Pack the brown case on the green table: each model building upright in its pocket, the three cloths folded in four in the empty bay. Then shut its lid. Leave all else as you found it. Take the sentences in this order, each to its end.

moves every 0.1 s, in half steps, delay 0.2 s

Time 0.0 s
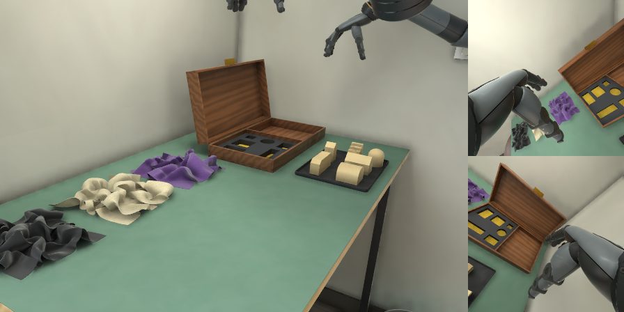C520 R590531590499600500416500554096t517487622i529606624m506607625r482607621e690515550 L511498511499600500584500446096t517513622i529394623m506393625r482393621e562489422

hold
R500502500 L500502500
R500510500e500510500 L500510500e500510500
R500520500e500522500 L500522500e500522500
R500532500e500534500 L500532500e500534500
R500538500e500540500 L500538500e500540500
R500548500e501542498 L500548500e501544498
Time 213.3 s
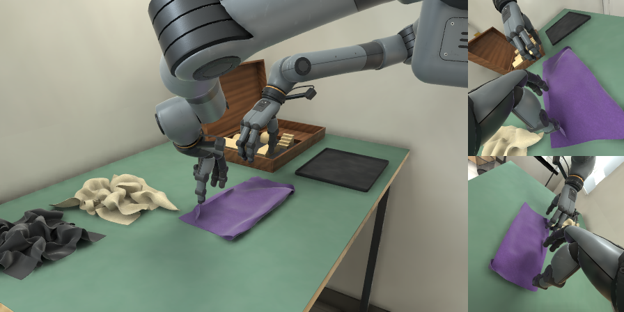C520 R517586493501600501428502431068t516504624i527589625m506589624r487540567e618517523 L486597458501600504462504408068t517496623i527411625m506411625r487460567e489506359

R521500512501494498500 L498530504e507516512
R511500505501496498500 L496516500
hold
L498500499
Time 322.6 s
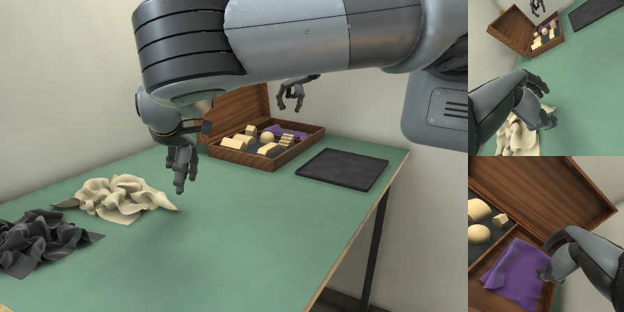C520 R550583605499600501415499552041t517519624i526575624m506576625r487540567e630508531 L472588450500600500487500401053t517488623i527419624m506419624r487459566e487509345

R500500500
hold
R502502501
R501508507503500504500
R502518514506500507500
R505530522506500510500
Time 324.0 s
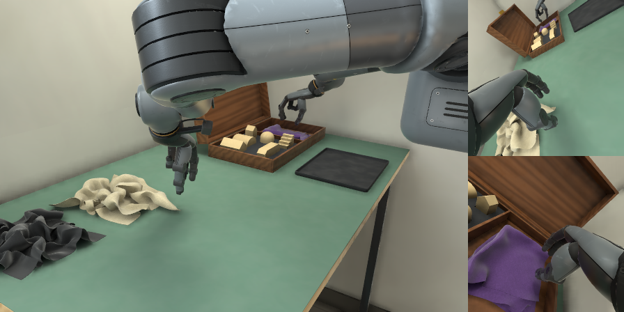C520 R552597614485598509416483551041t517519624i526575624m506576625r487540567e625522530 L472588450500600500487500401053t517488623i527419624m506419624r487459566e487509345

hold
hold
hold
hold
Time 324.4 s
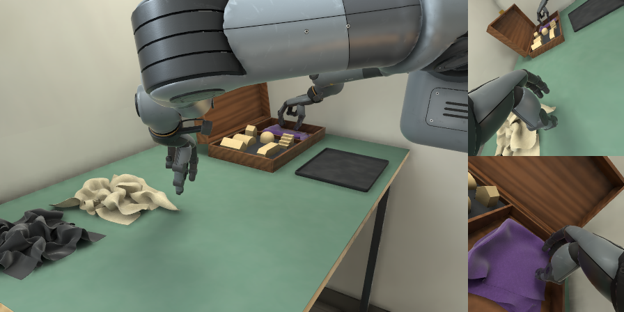C520 R551602615485598509416482551041t517519624i526575624m506576625r487540567e622525529 L472588450500600500487500401053t517488623i527419624m506419624r487459566e487509345

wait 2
R500500500
R498502499
hold
R500502500
hold
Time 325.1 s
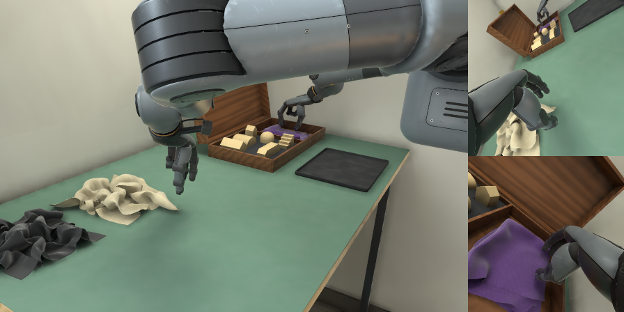C520 R551602615485598509416482551041t517519624i526575624m506576625r487540567e622525529 L472588450500600500487500401053t517488623i527419624m506419624r487459566e487509345

hold
R500502500
hold
hold
hold
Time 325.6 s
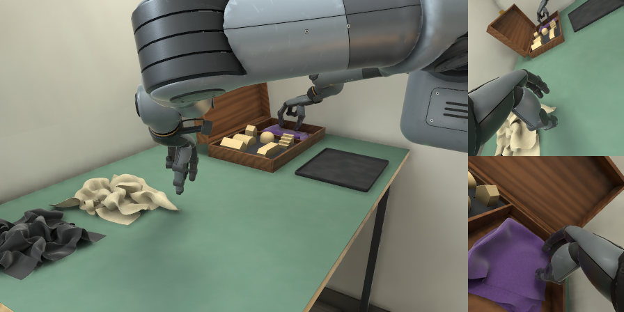C520 R551602615485598509416482551041t517519624i526575624m506576625r487540567e621525529 L472588450500600500487500401053t517488623i527419624m506419624r487459566e487509345

R501500498
R505500498
R509502495
R511502494
R513502495
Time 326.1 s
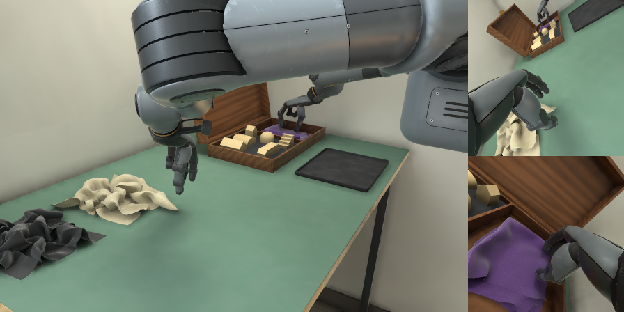C520 R552603615485598509416483551041t517519624i526575624m506576625r487540567e622525529 L472588450500600500487500401053t517488623i527419624m506419624r487459566e487509345

R511502494
R509500495
R509500495
R508502497
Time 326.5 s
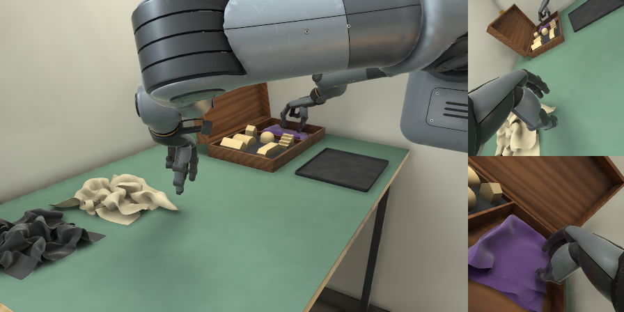C520 R554603613485598509416482551041t517519624i526575624m506576625r487540567e625525529 L472588450500600500487500401053t517488623i527419624m506419624r487459566e487509345

hold
hold
hold
R500486500
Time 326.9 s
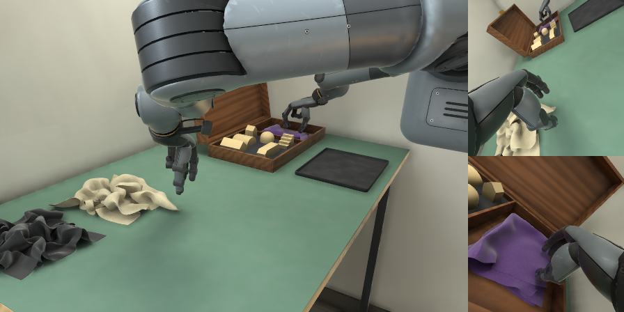C520 R556603613485598509416482551041t517519624i526575624m506576625r487540567e627524528 L472588450500600500487500401053t517488623i527419624m506419624r487459566e487509345

R500470500
R499456497
R499448493498500499500
R495446487494500493500
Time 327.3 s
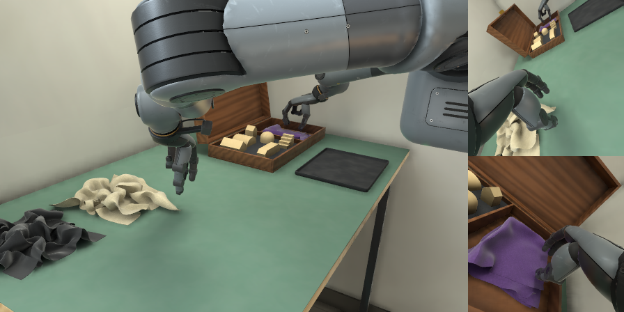C520 R555599613485598509416482551041t517519624i526575624m506576625r487540567e628522529 L472588450500600500487500401053t517488623i527419624m506419624r487459566e487509345

R492450479493500488500
R490452473492500485500
R490454473491500487500
R492460479490500489500
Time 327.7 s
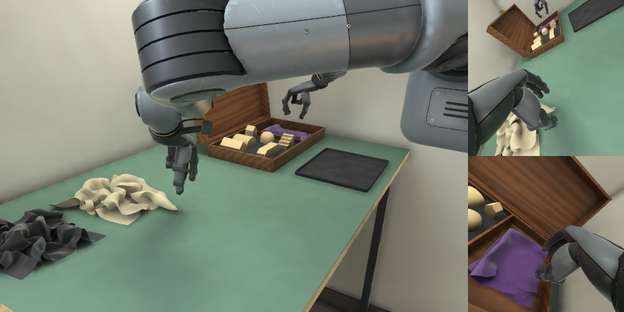C520 R555588609491599505415490552041t517519624i526575624m506576625r487540567e632513530 L472588450500600500487500401053t517488623i527419624m506419624r487459566e487509345

R494470484494500490500
R495484491
hold
R500500500
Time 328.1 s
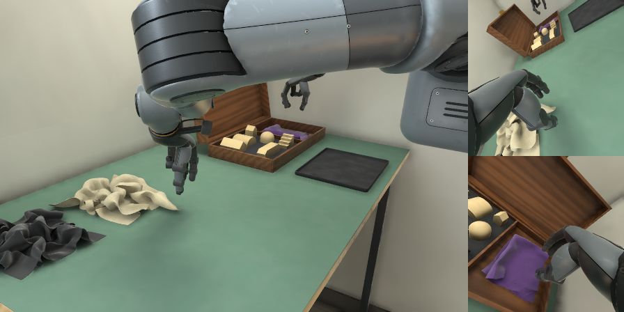C520 R553581605500600500414499552041t517519624i526575624m506576625r487540567e633507530 L472588450500600500487500401053t517488623i527419624m506419624r487459566e487509345

hold
L500498500
R501490498e497486501 L500490500e500492500
R501476498e497470501 L500476500e500476500
R500460500e497458501 L501462498e500460500
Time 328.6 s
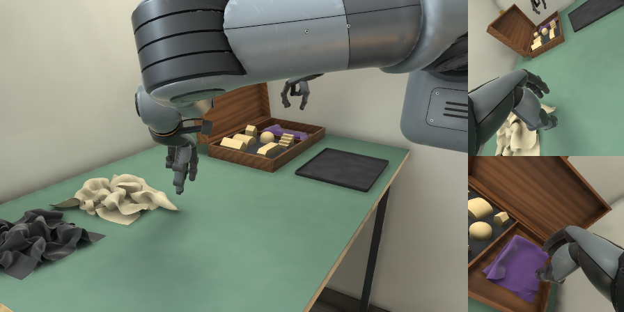C520 R553580605500600500414500552041t517519624i526575624m506576625r487540567e633507530 L472588450500600500487500401053t517488623i527419624m506419624r487459566e487509345

R500450500e497454501 L501450498e500452500
R500442500e500450500 L500442500e499448497
R500446500e502452501 L500446500e501450498
R500452500e500456500 L500454500e500456500
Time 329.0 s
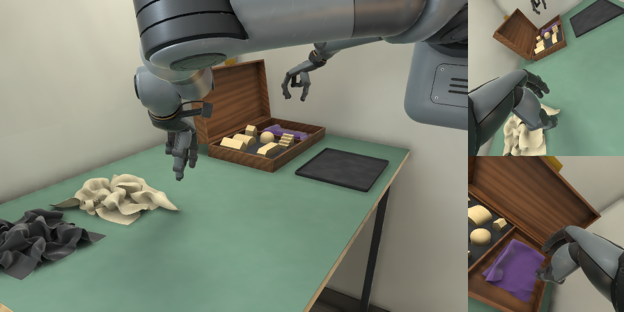C520 R553571605500600500414500552041t517519624i526575624m506576625r487540567e633498530 L472579450500600500487500401053t517488623i527419624m506419624r487459566e487501345

R500456500e500456500 L500456500e500456500
R501462498e497460501 L500462500e500460500
R500472500e496466500 L500472500e499464502
R500488500
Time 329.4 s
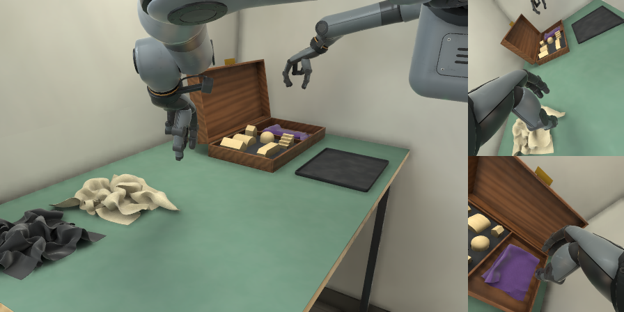C520 R553560605500600500414500552041t517519624i526575624m506576625r487540567e634488530 L472568450500600500487500401053t517488623i527419624m506419624r487459566e487491345

hold
hold
hold
L501498498
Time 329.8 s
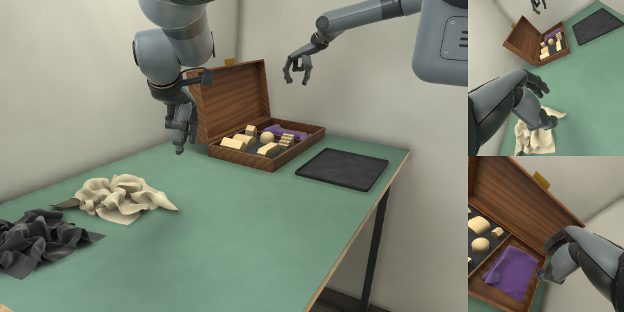C520 R553558605500600500414500552041t517519624i526575624m506576625r487540567e633484530 L472566450500600500487500401053t517488623i527419624m506419624r487459566e487487346

R499498497t500498500i500502501m500501500 Lt500497500i500503500m500503500
R498500490500498500500i500502501 L498500499t500496500i500502500m500501500
R494502480498496499500i500501500 L496502498500498500500t501487499i500506500m500505499r500500498
R492502470498494499500 L495504497t500499500i500501500m500501500r500501500
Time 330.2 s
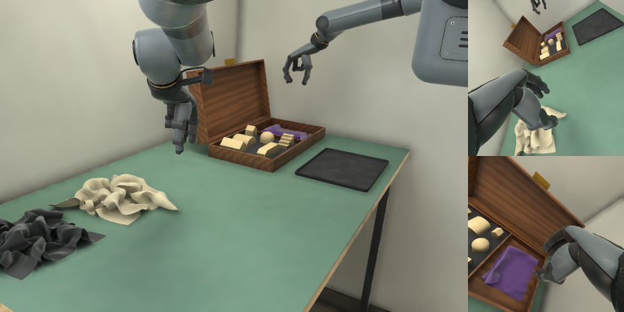C520 R553558604499600500414499552042t517518624i526577625m506576625r487540567e633484530 L472566450500600500487500401050t517487623i527420624m506420624r487459566e487487345

R489502462500492500500 L493504497502498501500t500492500i500505500m500505500r500500499
R485504451500490500500 L491506496502496501500t500504501i500499500m500500501r500500501
R483506443500490500500 L487506494503496499500r500500501
R481508433500488500500 L485508495503496499500i500498500
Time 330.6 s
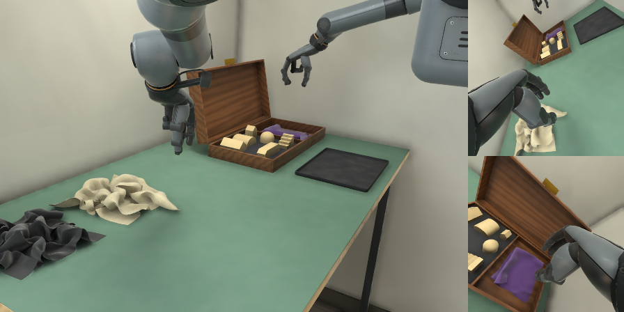C520 R551558597500600500412500547043t517517624i526577625m506576625r487540567e636482530 L470567449500600501489501401039t517479623i526424624m506424624r487460566e487487345

R477506427500486500500 L485510495504496502500
R475508417498484499500 L485512495504494502500
R473508412498482499500 L483512494503494499500
R474510410500482500500 L483512494503494499500
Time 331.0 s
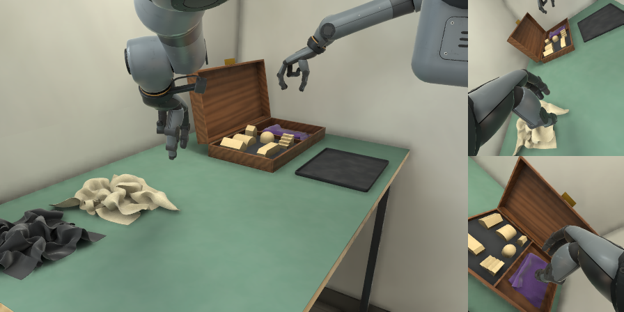C520 R547560582500600500408500539043t517517624i526577625m506577625r487540567e639479529 L467569448500600503492503400044t517483624i526423624m506423625r487460567e487488344

R471510411500482500500 L483512494504494502500
R470512413498482499500 L483512494504494502500
R467512411497484501500 L481512493504494500500
R463514414499484502500 L483512494504496500500
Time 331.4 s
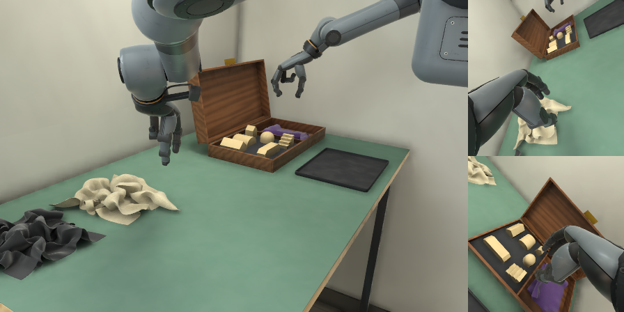C520 R541562563500600500403500526043t517517624i526577625m506577625r487540567e641477528 L463571447499600505497505400044t517483624i526423624m506423625r487460567e488489344

R459514419499484502500 L483512494504496502500
R456516420499484502500e480534506 L483512494502494501500
R454516419498484504500e478536505 L483512494503494499500
R454516419498484504500e479542503 L483512494504494500500
